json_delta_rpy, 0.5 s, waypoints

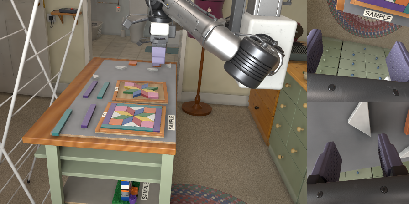R 418 -313 925, 0 -5 -100, -8 -100 5, 55. L 419 368 1156, 0 0 -100, 0 -100 0, 94. Base. Camera 430 1311 1419, 0 -91 -41, -100 -2 5

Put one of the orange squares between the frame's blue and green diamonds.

{"right": {"position": {"x": -2.3, "y": -98.1, "z": -16.0}, "rotation": {"roll": 2.2, "pitch": -0.5, "yaw": -1.7}}, "left": {"position": {"x": -0.7, "y": 0.5, "z": -0.1}}, "base": {"forward": 0.1, "left": 0.7, "turn_left": 0.0}}
